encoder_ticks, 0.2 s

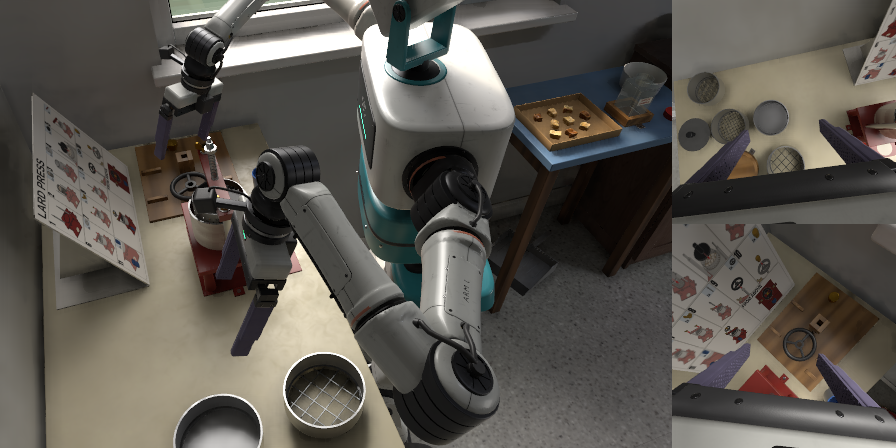R joints 114 51 -124 108 -97 61 100, 523 -265 170, 32 -2 -95, -63 -75 -20, 122. L joints 117 77 -89 136 -85 98 71, 369 309 312, 34 7 -94, 21 -98 0, 128. Torso joints 375. Base. Camera 284 798 997, -8 -69 -72, -100 8 4
3347,2624,635,3277,945,2746,3182,122,3384,2919,1030,3591,1081,3160,2850,128,375,0,0,2048

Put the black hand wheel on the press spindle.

3248,2583,644,3128,1035,2745,2971,122,3384,2919,1030,3590,1080,3160,2849,128,375,0,0,2048
